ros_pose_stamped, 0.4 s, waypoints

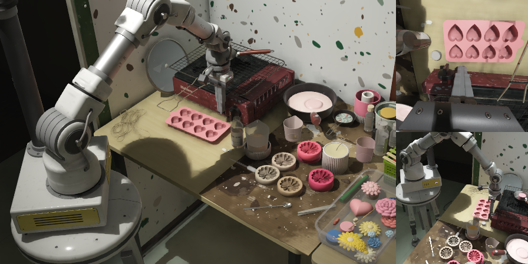R 418 400 60, 0 0 -100, -71 71 0, 0. Camera 328 -1160 1179, 1 79 -61, 100 -6 -7
pose: {position: {x: 0.4176, y: 0.3998, z: 0.0596}, orientation: {x: -0.381, y: 0.924, z: 0.001, w: 0.000}}
gripper: {position: 0.0000}

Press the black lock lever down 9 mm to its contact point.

pose: {position: {x: 0.4150, y: 0.3970, z: 0.1190}, orientation: {x: -0.381, y: 0.924, z: 0.001, w: 0.000}}
gripper: {position: 0.0400}
